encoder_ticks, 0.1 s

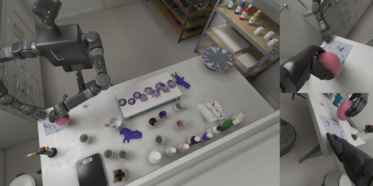R joints -1 85 -28 107 116 -34 -68, 338 -367 -14, 3 3 -100, 51 86 4, 29, tips 56 104 74, 26 143 97, 5 153 102, -17 145 98, -40 123 85. L joints 80 8 -82 73 99 -63 -44, 463 -115 100, 0 0 -100, 20 98 0, 72, tips 16 -2 124, 21 -88 126, 4 -89 125, -12 -86 122, -28 -85 109. Torso joints 256. Base. Camera 890 395 1097, -46 9 -89, 19 98 0
2034,3016,1728,3266,3365,1665,1279,29,56,104,74,26,143,97,5,153,102,-17,145,98,-40,123,85,2954,2140,1115,2881,3175,1334,1551,72,16,-2,124,21,-88,126,4,-89,125,-12,-86,122,-28,-85,109,256,0,0,2048

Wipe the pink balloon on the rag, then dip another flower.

2048,3010,1719,3268,3312,1646,1327,14,56,104,74,26,143,97,3,140,115,-17,145,98,-40,123,85,2979,2277,1112,3040,3155,1359,1673,57,16,-8,125,21,-85,126,4,-88,125,-13,-84,122,-28,-85,109,255,0,0,2048
